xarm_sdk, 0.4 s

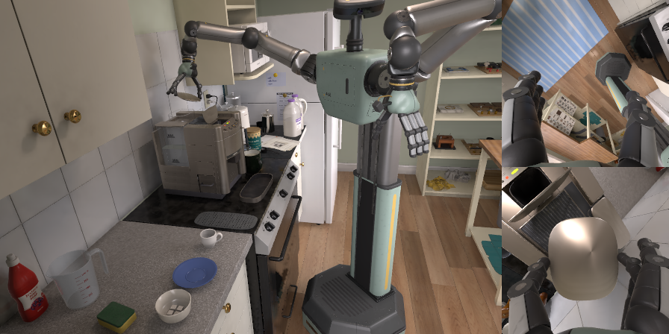R 608 -522 469, 28 27 -92, 95 9 31, 105, tips 0 -66 145, 23 83 143, 0 57 147, -23 86 142. L 320 467 439, 0 0 -100, 0 -100 0, 126, tips 0 76 145, 23 -74 147, 0 -74 147, -23 -74 147. Base. Camera 1047 1086 790, -38 -83 -41, -89 45 -9
right.set_servo_cartesian([607.6, -521.8, 468.9, 161.5, -13.3, 100.0])
right.set_gripper_position(710)
right.move_thumb(0.0, -65.6, 145.0)
right.move_index(23.0, 82.9, 142.7)
right.move_middle(0.0, 57.4, 146.7)
right.move_ring(-23.0, 86.3, 141.7)
left.set_servo_cartesian([320.3, 466.5, 439.3, 180.0, 0.1, 0.0])
left.set_gripper_position(850)
left.move_thumb(0.0, 75.7, 144.9)
left.move_index(23.0, -74.1, 146.5)
left.move_middle(0.0, -74.1, 146.5)
left.move_ring(-23.0, -74.1, 146.5)
base.move(0.0, 0.0, 0.0)

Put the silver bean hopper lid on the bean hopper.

right.set_servo_cartesian([619.6, -535.6, 459.8, 165.9, -18.1, 82.5])
right.set_gripper_position(612)
right.move_thumb(0.0, -59.5, 146.3)
right.move_index(23.0, 82.6, 142.9)
right.move_middle(0.0, 49.8, 147.3)
right.move_ring(-23.0, 90.8, 137.8)
left.set_servo_cartesian([320.9, 467.1, 439.0, 179.9, 0.2, 0.0])
base.move(0.1, 0.0, 0.0)
